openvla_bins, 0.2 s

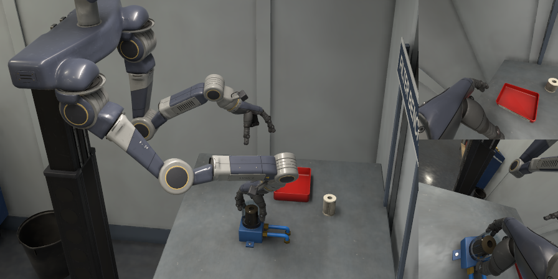R 129 219 1689, 5 85 52, -68 -35 64, 68, tips 14 5 124, 24 88 125, 6 88 125, -10 41 61, -22 40 55. L 169 -15 1888, 28 93 24, -77 36 -52, 96, tips 15 12 123, 24 -105 124, 6 -106 125, -10 -40 66, -22 -39 60. Base. Camera 2014, -5 -85 -52

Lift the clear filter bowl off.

127 128 128 128 136 133 176 128 128 128 128 128 128 128 128 128 128 127 133 128 129 130 128 128 128 128 128 128 255 128 128 128 128 128 128 128 128 128 128 128 128 128 128 128 128 128 128
